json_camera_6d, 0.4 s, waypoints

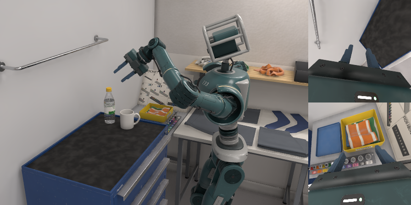R 158 -4 2247, -67 55 50, 39 -33 86, 89. L -151 -121 1382, -78 55 30, 62 75 23, 40. Base. Camera 973, 2 -93 -37
{"right": {"position": [0.158, -0.004, 2.247], "rotation": [-0.635, -0.773, -0.008, 0.385, -0.325, 0.864], "gripper": 0.089}, "left": {"position": [-0.151, -0.121, 1.382], "rotation": [0.096, -0.368, 0.925, 0.624, 0.746, 0.232], "gripper": 0.040}, "base": [0.000, 0.000, 0.000]}

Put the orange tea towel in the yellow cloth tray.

{"right": {"position": [0.210, 0.013, 2.237], "rotation": [-0.439, -0.886, -0.149, 0.376, -0.332, 0.865], "gripper": 0.098}, "left": {"position": [-0.151, -0.121, 1.382], "rotation": [0.095, -0.368, 0.925, 0.626, 0.745, 0.232], "gripper": 0.040}, "base": [0.000, 0.000, 0.000]}
